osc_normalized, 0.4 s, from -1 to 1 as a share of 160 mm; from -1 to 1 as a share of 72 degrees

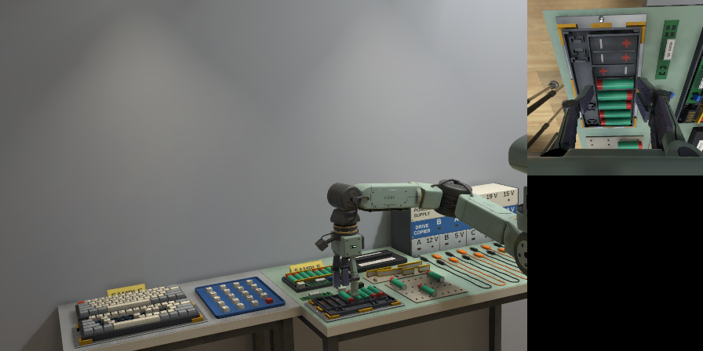R 639 254 853, 0 0 -100, 96 -28 0, 69. Camera -548 1328 1453, 81 -56 -18, -58 -82 -6

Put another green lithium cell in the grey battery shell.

[-0.046, -0.337, 0.057, -0.001, -0.003, -0.480, -0.16]
